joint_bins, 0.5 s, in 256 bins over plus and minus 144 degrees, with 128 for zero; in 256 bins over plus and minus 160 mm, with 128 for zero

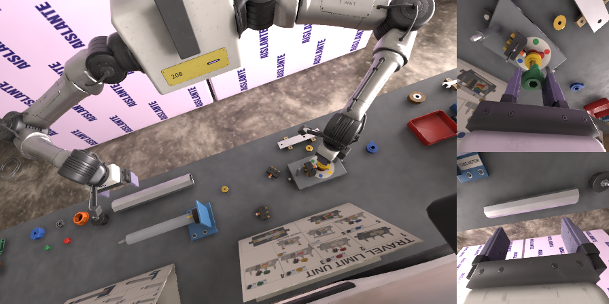R joints 5 76 -12 138 -104 96 -131, 315 -371 223, 0 0 -100, 0 -100 0, 94. L joints 76 64 -102 117 73 -71 -94, 418 319 124, 0 0 -100, -50 87 0, 39. Torso joints 446. Base. Camera 659 24 851, -46 -3 -89, 28 94 -18

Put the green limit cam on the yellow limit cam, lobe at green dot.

128 128 128 128 128 128 128 255 125 126 127 125 125 131 128 1 128 128 128 128
